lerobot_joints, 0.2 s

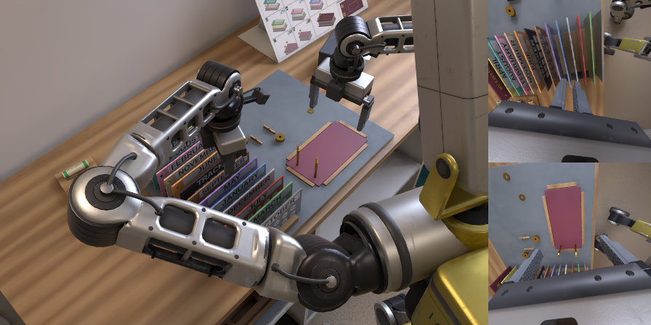R joints 99 20 -93 92 -83 88 -53, 452 -36 177, 4 3 -100, -83 -55 -4, 110. L joints 133 58 -123 118 -69 85 -36, 374 248 219, 0 0 -100, -100 -2 -1, 14. Torso joints 363. Base. Camera -220 398 956, 61 -19 -77, -35 -94 -5
{"right_j1.pos": 99.5, "right_j2.pos": 20.5, "right_j3.pos": -93.2, "right_j4.pos": 91.7, "right_j5.pos": -82.6, "right_j6.pos": 87.9, "right_j7.pos": -52.6, "right_grip.pos": 100, "left_j1.pos": 133.0, "left_j2.pos": 57.8, "left_j3.pos": -122.8, "left_j4.pos": 117.8, "left_j5.pos": -68.9, "left_j6.pos": 84.7, "left_j7.pos": -36.1, "left_grip.pos": 13, "t1.pos": 363.3, "forward.pos": 0.0, "left.pos": 0.0, "turn_left.pos": 0.0}

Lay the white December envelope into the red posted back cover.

{"right_j1.pos": 99.6, "right_j2.pos": 18.8, "right_j3.pos": -93.4, "right_j4.pos": 91.8, "right_j5.pos": -81.8, "right_j6.pos": 88.4, "right_j7.pos": -46.4, "right_grip.pos": 100, "left_j1.pos": 129.3, "left_j2.pos": 63.6, "left_j3.pos": -123.1, "left_j4.pos": 123.5, "left_j5.pos": -74.8, "left_j6.pos": 83.6, "left_j7.pos": -17.1, "left_grip.pos": 13, "t1.pos": 364.5, "forward.pos": 0.0, "left.pos": 0.0, "turn_left.pos": 0.0}
